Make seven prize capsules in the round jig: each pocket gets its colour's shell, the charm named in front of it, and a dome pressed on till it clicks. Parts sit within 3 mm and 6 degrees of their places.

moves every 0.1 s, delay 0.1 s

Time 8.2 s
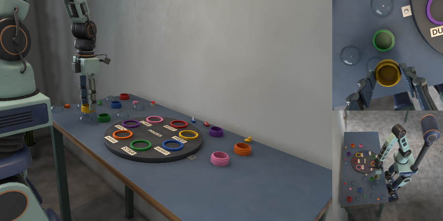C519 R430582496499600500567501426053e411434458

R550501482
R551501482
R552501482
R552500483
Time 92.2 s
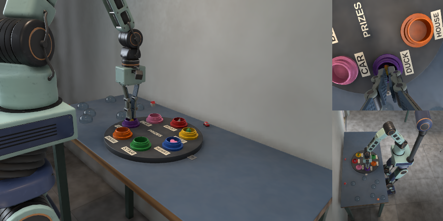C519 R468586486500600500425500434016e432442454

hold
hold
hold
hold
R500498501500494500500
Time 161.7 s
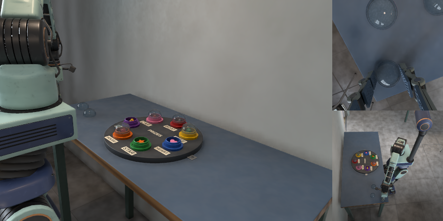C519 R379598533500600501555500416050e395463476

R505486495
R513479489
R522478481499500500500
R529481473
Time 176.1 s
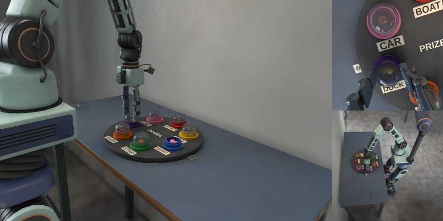C519 R468588487501600500564500423053e444442448

hold
R500503500
R500506500500500501500
R500508500
R500508500
R499508500
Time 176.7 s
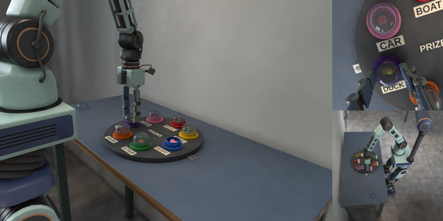C519 R468589487500600501564500423053e445443449

hold
R500505500
R500501500499500500510
R499500500499500500509
Re503499498
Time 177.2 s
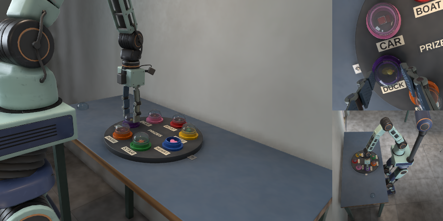C519 R468589487500600500564500423063e445443449

R500499499
hold
hold
hold
hold
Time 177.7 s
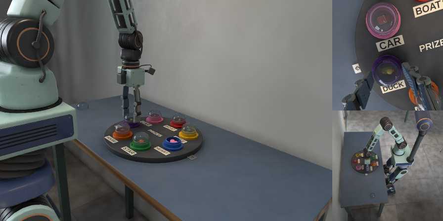C519 R468589486500600500564500423063e446443448

hold
R499493501
R498484502
R495475505
R489469509500500500505
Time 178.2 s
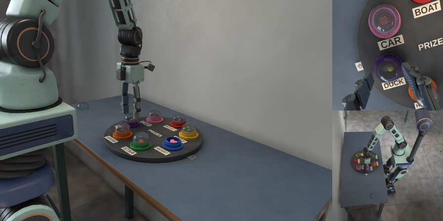C519 R467581488500600500564500423063e443439444

R479473519
R470482527
R465493533
R463502534
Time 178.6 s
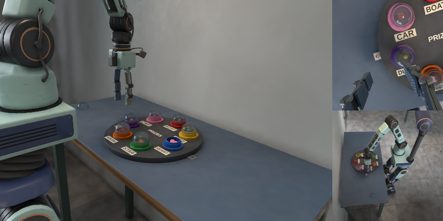C519 R455574498500600500564500423068e435437445

R463508533
R463509533
R464509533
R464508533
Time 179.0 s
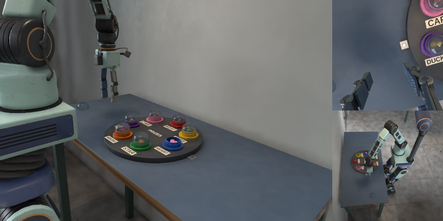C519 R440578513500600499564499423068e429442455

R463508534
R462509534501499501500
R463509534
R464509533
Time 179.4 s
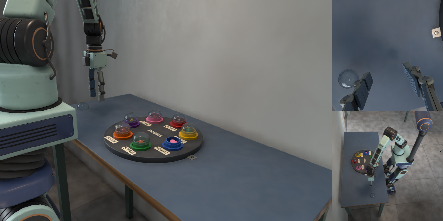C519 R424581527500600499564499424068e423449465

R463509533
R465510532
R471510527
R478510520
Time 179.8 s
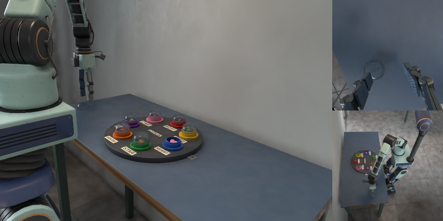C519 R409586541500600499565499424068e415458475

R487509512
R493507506
R498504503
hold
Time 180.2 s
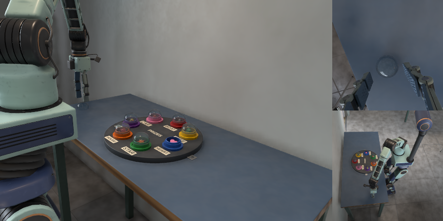C519 R405589544500600500565500424068e413462478

hold
hold
R500505500
R500511500500499500500
R500516500
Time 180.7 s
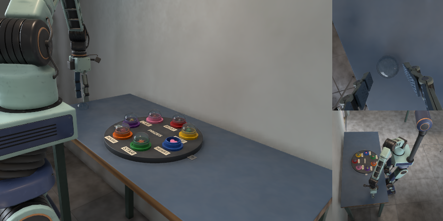C519 R405590544500600500565500424068e413463478

R500517500
R500516500
R500512500500500500475
R500506500
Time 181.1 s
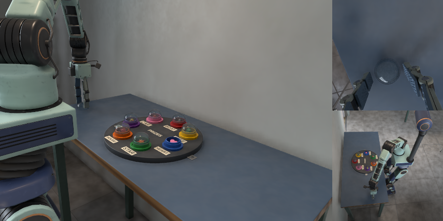C519 R405597545500600500565500424068e413467481

R500502500
R500501500
hold
hold
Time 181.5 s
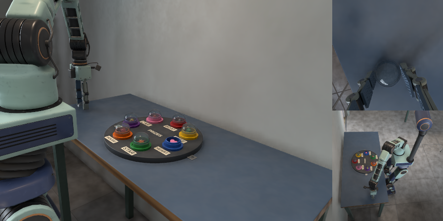C519 R405598544500600500565500424052e413467481

hold
hold
hold
R501493499
R502484498
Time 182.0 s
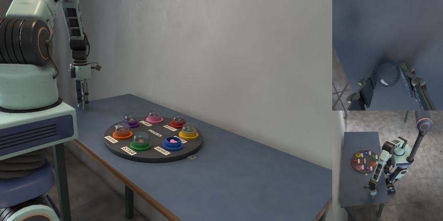C519 R405597544500600500565500424051e413466481

R507474493
R513469487
R523470478
R530474470
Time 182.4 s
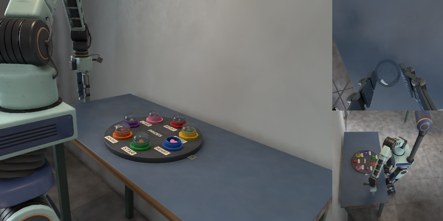C519 R411585539500600501565501424050e417456473

R534482466
R535488465
R537493463
R537496463
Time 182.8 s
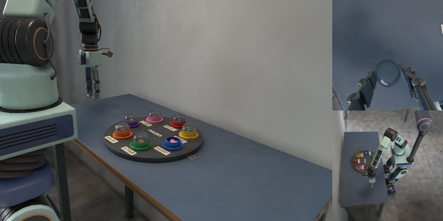C519 R426579523499600501565501424050e424446461

R537497464
R537498463
R538498463
R537498463
